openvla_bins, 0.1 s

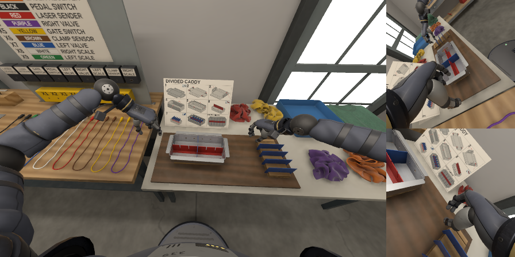R 305 43 636, -4 64 77, -42 -71 57, 21, tips 15 29 125, 23 65 125, 6 64 125, -10 40 66, -22 39 60. L -187 19 562, 0 68 74, -100 -5 5, 47, tips 15 -4 124, 15 -89 125, 7 -44 75, -10 -40 66, -21 -39 60. Base. Camera 1393, 0 -68 -74

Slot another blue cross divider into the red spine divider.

144 130 130 130 138 138 56 128 128 128 128 128 128 128 128 128 128 128 128 128 128 128 128 128 128 128 128 128 126 128 128 128 128 128 128 128 128 128 128 128 128 128 128 128 128 128 128
